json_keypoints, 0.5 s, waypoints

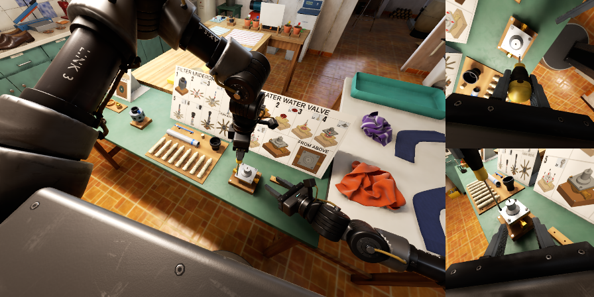R 448 -65 132, 55 72 -42, 79 -61 0, 46. L 477 78 233, 0 0 -100, -99 -13 0, 33. Base. Camera 120 24 706, 58 20 -79, 32 -95 0
{"right": {"points": [381.7, -150.6, 183.2, 422.0, -44.3, 132.3, 474.5, -85.1, 132.1]}, "left": {"points": [476.7, 78.6, 352.9, 451.0, 74.6, 232.8, 503.2, 81.7, 232.9]}, "base": [0.0, 0.0, 0.000]}

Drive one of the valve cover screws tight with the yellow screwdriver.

{"right": {"points": [382.4, -150.5, 183.1, 422.6, -44.2, 132.1, 475.1, -85.0, 132.0]}, "left": {"points": [474.8, 79.3, 350.6, 469.0, 87.3, 230.6, 480.2, 70.5, 230.7]}}
